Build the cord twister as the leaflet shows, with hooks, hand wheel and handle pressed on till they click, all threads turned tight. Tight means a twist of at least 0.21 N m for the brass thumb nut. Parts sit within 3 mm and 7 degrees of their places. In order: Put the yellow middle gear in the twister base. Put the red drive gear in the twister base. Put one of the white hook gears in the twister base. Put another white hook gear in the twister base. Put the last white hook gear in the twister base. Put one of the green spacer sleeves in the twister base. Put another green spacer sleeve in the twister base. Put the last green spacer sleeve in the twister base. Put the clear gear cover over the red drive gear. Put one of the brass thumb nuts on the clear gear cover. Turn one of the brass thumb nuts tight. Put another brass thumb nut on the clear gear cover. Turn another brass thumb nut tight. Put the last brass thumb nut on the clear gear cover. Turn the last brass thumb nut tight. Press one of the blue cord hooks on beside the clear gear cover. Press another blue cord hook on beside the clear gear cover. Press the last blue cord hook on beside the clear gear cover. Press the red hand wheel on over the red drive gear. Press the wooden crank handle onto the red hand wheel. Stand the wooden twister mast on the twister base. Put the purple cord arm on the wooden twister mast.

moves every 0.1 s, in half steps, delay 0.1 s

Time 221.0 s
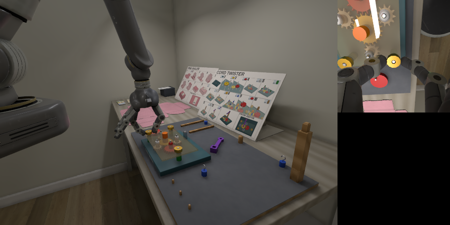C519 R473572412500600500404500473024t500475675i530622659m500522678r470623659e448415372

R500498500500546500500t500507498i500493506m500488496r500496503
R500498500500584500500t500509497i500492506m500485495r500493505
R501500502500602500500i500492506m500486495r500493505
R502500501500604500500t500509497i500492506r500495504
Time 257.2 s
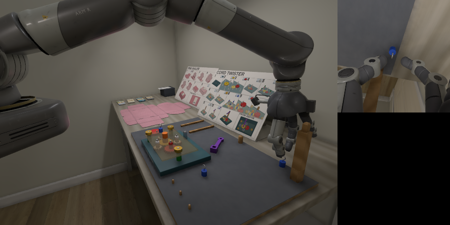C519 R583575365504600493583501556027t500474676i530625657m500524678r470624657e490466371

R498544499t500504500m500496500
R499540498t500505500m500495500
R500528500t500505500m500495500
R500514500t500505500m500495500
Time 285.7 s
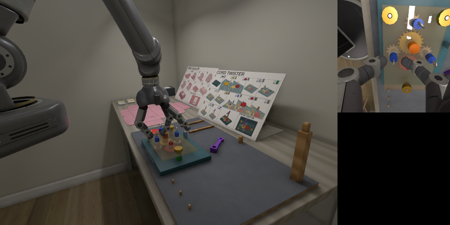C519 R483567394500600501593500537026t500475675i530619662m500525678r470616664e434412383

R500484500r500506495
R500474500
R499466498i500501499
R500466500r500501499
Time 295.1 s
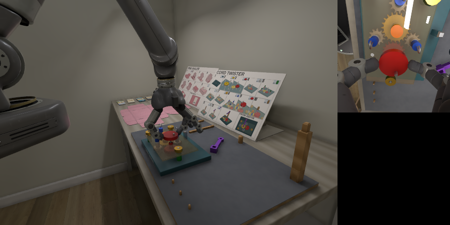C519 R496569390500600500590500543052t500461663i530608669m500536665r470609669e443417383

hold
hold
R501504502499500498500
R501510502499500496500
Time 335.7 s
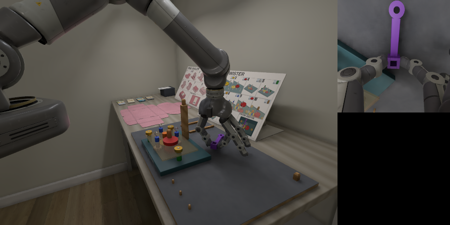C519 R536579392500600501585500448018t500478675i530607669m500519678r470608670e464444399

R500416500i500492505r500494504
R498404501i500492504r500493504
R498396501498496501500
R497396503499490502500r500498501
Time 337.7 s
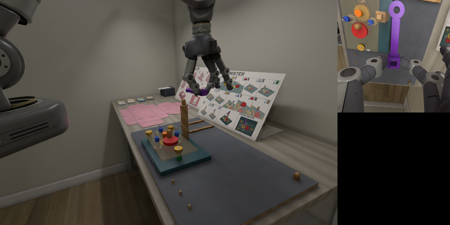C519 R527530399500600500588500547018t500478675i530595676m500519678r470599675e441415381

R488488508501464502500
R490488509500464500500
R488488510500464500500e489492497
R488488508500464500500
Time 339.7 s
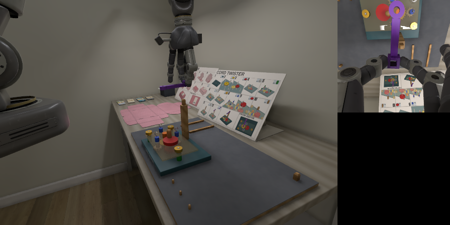C519 R514524407500600499468501595018t500478675i530595676m500519678r470599675e434408372

R496554501500490500500
R500536500
R500518500
hold
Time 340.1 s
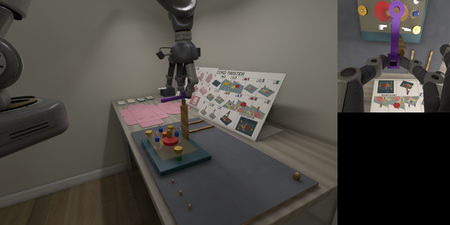C519 R513534408500600499462501592018t500478675i530595676m500519678r470599675e438410374

hold
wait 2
R494500508502500501500
R490500515503498503500
R490500517503498503500
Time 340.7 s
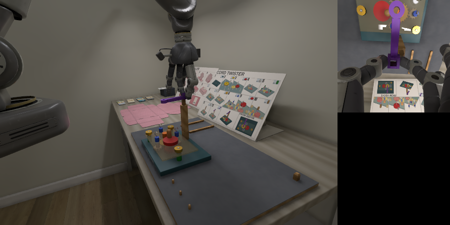C519 R513535409500600500462500593018t500478675i530595676m500519678r470599675e438410374

R492500515
R495504510501500502500
R497508503
R500510500
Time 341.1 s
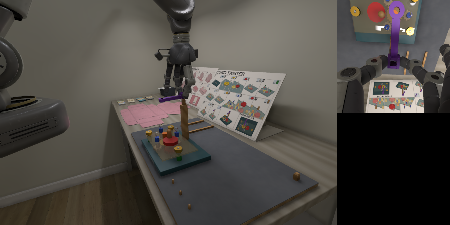C519 R511535412498600501461498592018t500478675i530595676m500519678r470599675e438411375

R502512499
R502516501
R502522501
R504524501
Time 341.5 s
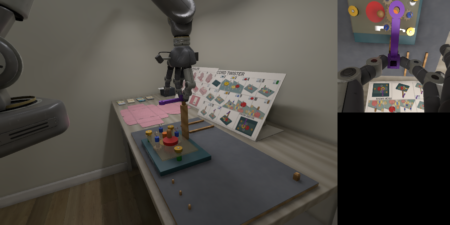C519 R511538412497600501461498592018t500478675i530595676m500519678r470599675e440412376

R504520501501500498500
R502512501
hold
hold
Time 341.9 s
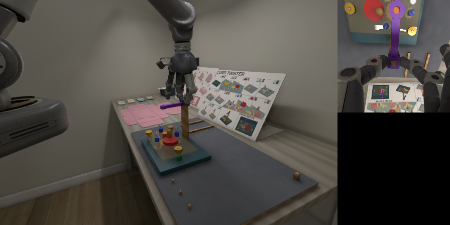C519 R512542412498600502461498592018t500478675i530595676m500519678r470599675e442413377

R498502501
R496502499501500498500
R496502499
R496502499
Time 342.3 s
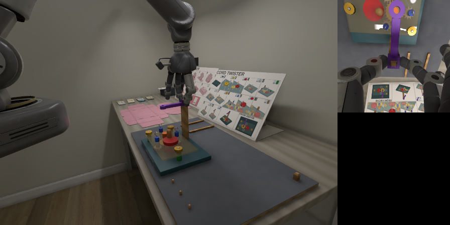C519 R511542412499600502461498592018t500478675i530595676m500519678r470599675e441413377

R498502499501500498500
R498502499
R496502499
hold
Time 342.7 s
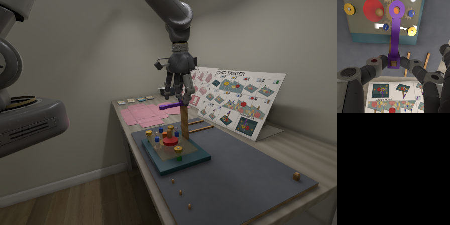C519 R511542412501600503461497592018t500478675i530595676m500519678r470599675e440412376

hold
hold
R500500500
Rt500510497m500483494r500499500
Rt500503499m500494498
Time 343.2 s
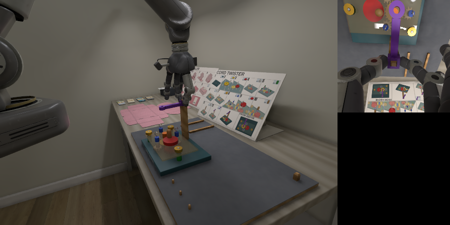C519 R510542412501600503461497592018t500478675i530595676m500519678r470599675e440412376

Rt500499500m500501500r500501500
Rt500498500m500502500r500501500
Rt500497500m500503500
Rt500496500m500503500
Rt500494500i500514492m500506500r500512493
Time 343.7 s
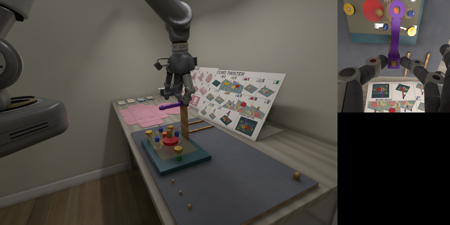C519 R510542412501600503461497592023t500476676i530595676m500522678r470600675e440412376

Rt500496500i500517491m500504500r500514491
Ri500520488r500512492
Rt500499500i500516489m500501500r500513490
R500498500t500496500i500512490m500504500r500514488
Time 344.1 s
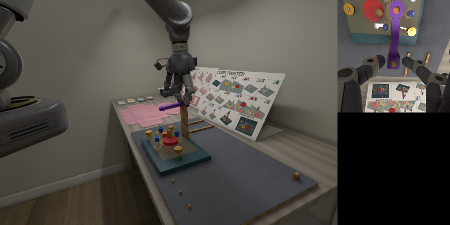C519 R510542412501600503461497592032t500471676i530611668m500527678r470610669e440412376

R499490498t500488500i500508493m500512500
R499480498t500485500i500505496m500515500r500509492
R500474500r500508493
R498468501r500505496
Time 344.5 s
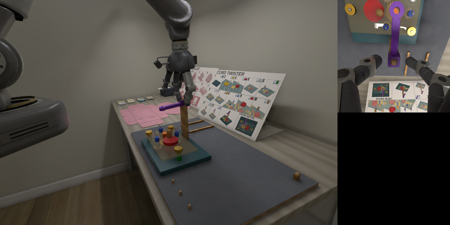C519 R510540412501600503461497592051t500462676i530624658m500537678r470619662e439411375

R496460499r500503497
R491452496t500498500
R483440492498500501500
R474432489496500501500
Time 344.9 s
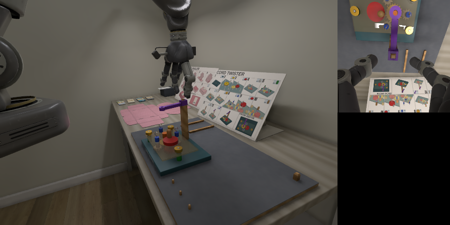C519 R509531411501600503461497592063t500456676i530625657m500542678r470624657e434408372

R469436488
R469448488497500503500
R476462490497500503500
R486476494
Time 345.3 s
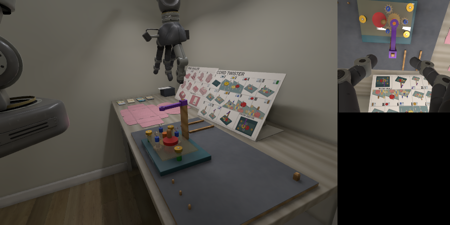C519 R503517409500600501461499592064t500455676i530625657m500543678r470625657e425404366

R493488498
hold
hold
hold
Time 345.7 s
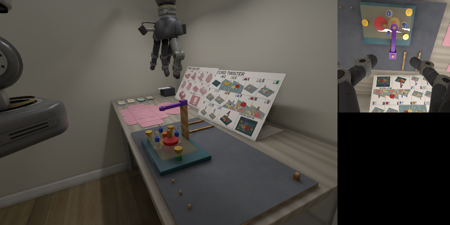C519 R501514408500600501461499592064t500455676i530625657m500543678r470625657e423403364

hold
hold
hold
hold
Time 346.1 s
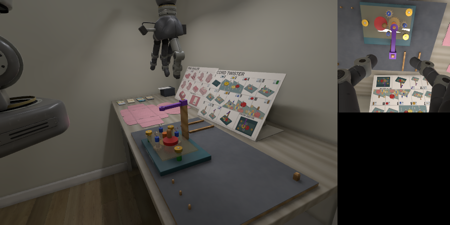C519 R501514408500600501461499592064t500455676i530625657m500543678r470625657e423403364

hold
hold
hold
hold
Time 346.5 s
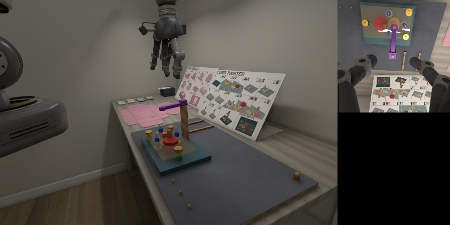C519 R501514408500600501461499592064t500455676i530625657m500543678r470625657e423403364

done
